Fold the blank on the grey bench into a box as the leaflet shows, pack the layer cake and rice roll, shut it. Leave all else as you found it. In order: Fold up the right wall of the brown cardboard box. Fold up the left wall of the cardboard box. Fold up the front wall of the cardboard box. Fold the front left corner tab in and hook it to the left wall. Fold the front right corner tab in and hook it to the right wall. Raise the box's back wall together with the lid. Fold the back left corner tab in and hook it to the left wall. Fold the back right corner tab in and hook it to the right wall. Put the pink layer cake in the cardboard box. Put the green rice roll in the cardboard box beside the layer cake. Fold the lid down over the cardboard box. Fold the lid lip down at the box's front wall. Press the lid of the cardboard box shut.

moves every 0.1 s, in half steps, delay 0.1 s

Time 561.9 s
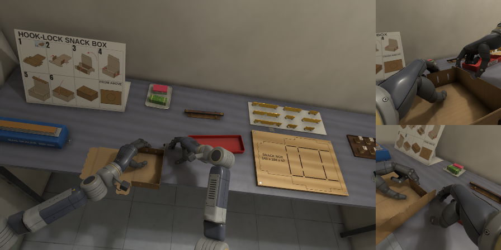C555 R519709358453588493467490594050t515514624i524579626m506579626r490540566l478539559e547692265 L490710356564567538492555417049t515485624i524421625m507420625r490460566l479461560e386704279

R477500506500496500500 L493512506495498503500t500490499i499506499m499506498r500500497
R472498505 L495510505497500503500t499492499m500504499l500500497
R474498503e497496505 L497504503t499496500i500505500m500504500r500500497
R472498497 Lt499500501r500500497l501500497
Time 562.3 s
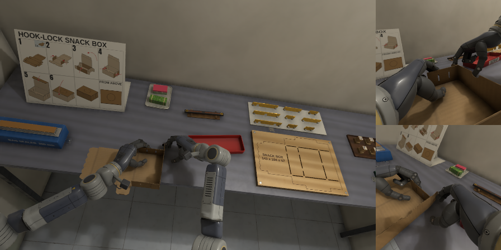C555 R514709359453588492465490593049t515514624i523579626m506579626r490540566l478539559e546691266 L489711356563569536492552415034t517475623i523426625m506426624r490460563l479461557e385703279

R473496490 Lt499502501
R475498484 Lt499507501i500495501m500495501r499499498l500499498
R479500481 Lt499503501i500501501m500501501r499499499
R487500483i501501500 Lt499508501i500495501m500495501r500499501l500499501
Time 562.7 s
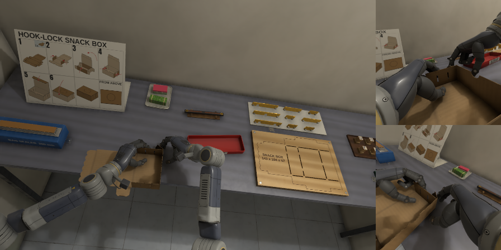C555 R509709357453588493466490593049t515514624i523579625m506579626r490540566l478539559e546694264 L489711356563569536492552415036t516476624i524425626m506425625r490459560l479460554e385703280

R492498485 Li500497500r500500502l500500502
R498498490 Lt499508501r500500503
R499500494 Li500499500m500499500l500500502
Ri500499500 Lt498511501i500498500m500498500r500500502l500500502
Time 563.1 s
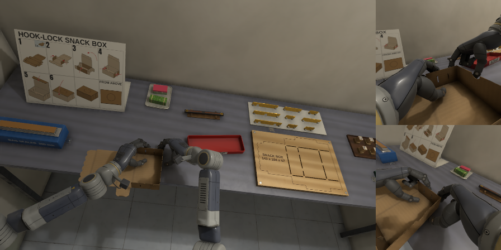C555 R508709355453588492466490593050t515514624i524580625m506579626r490540566l478539559e546696263 L489711356563569536492552415040t517477624i524422626m506422625r490459563l478460556e385702280

R502500500 Lt498512501r500500502
R513500511 Lt497514500r500500502l500500502
R524498523 Lt497515500r500500502
R519496518 Lt496515500
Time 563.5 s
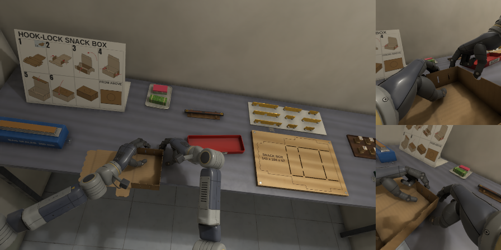C555 R511709357453588492465490593050t515514624i524580626m506579626r490540566l478539559e546693265 L489710357563568536492552415045t517480624i524421626m506420625r490459565l478460559e385702280

Lt496515500l501501501
Lt496516500
Lt495517500
Lt495517500
Lt495517500
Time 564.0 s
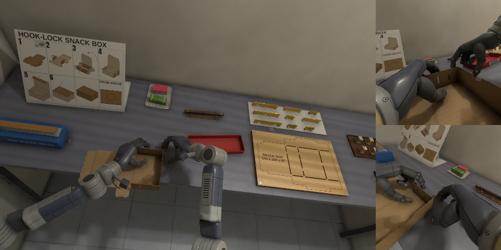C555 R512709358453588492465490593050t515514624i524579626m506579626r490540566l478539559e546693265 L489710357564568536492552415047t517482624i524421626m506420625r490459566l479461560e385702280

Lt495518500e499492504
Lt494518500e493478512
Lt494519499e488462519
Le488452524
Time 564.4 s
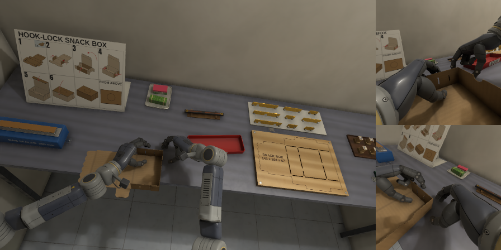C555 R512709358453588492465490593050t515514624i524579626m506579626r490540566l478539559e546693265 L489710357564568536492552415048t516484624i524421626m506420625r490459566l479461560e383697282

Le491450523
Lt493519499e493452520
Le498464515
hold
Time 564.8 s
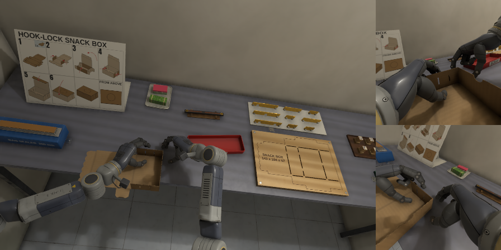C555 R512709358453588492465490593050t515514624i524579626m506579626r490540566l478539559e546693265 L489710357564568536492552415049t516485624i524421626m506420625r490459566l479461560e381687287

hold
hold
L500484500t492518499
R497492497501500498500 L500458502
